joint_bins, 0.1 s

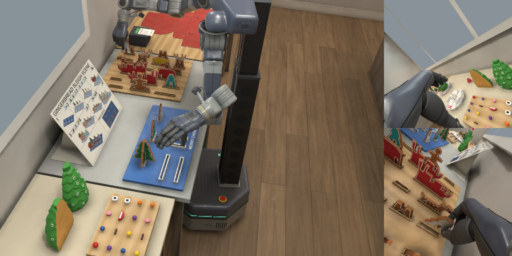R joints 47 60 -58 36 84 -88 -101, 537 -368 897, 0 -1 -100, 17 99 -1, 0, tips 15 37 124, 16 56 125, 6 44 69, -10 41 61, -22 40 56. L joints 91 44 3 92 50 -89 -37, 233 697 1169, 39 27 -88, -73 -49 -48, 96, tips 15 12 123, 21 -106 124, 4 -106 125, -13 -107 122, -28 -104 102. Torso joints 675. Base. Camera 221 1713 2128, -4 -75 -66, -100 0 6

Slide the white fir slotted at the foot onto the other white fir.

128 128 128 128 128 128 128 0 128 128 128 128 128 128 128 128 128 128 128 128 128 128 128 128 128 128 128 128 128 128 255 128 128 128 128 128 128 128 128 128 128 128 128 128 128 128 128 128 128 128
